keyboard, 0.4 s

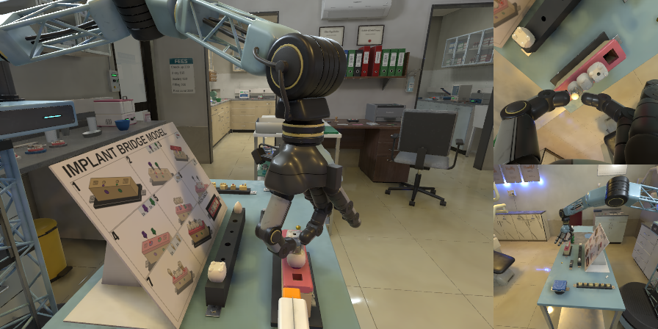R 82 257 380, 0 100 0, 78 0 63, 18, tips 0 -22 158, 30 122 159, 0 19 160, -30 125 157. Camera 1224, 0 29 96, 100 1 0

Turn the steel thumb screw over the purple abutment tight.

> a1 r1 w1 q32
